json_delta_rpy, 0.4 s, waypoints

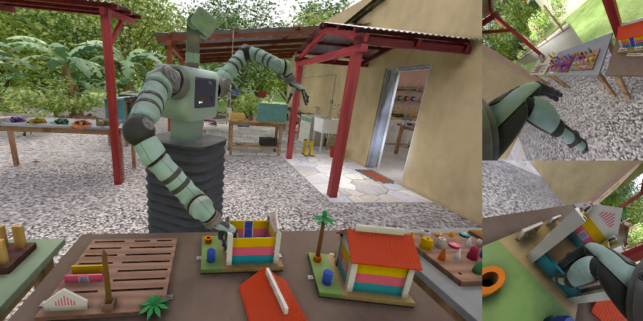R 376 -345 745, 3 2 -100, 84 53 4, 3, tips 12 32 105, 18 48 105, 3 48 106. L 435 354 1231, 0 0 -100, -100 0 0, 81, tips 13 10 103, 18 -89 104, 3 -90 105. Base. Camera 679 -1042 1280, -35 90 -27, 92 38 6

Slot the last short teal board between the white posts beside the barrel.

{"right": {"position": {"x": -0.1, "y": -0.1, "z": 0.4}, "rotation": {"roll": -0.5, "pitch": -0.5, "yaw": -0.4}, "grip": 0.18, "thumb": {"thumb_x": 0.0, "thumb_y": -7.2, "thumb_z": 0.1}, "index": {"index_x": 0.0, "index_y": 7.5, "index_z": 0.2}, "middle": {"middle_x": 0.0, "middle_y": 6.4, "middle_z": 0.2}}, "left": {"position": {"x": -0.2, "y": -0.1, "z": -0.1}, "rotation": {"roll": -0.1, "pitch": 0.2, "yaw": 0.0}}, "base": {"forward": 0.0, "left": 0.1, "turn_left": 0.0}}
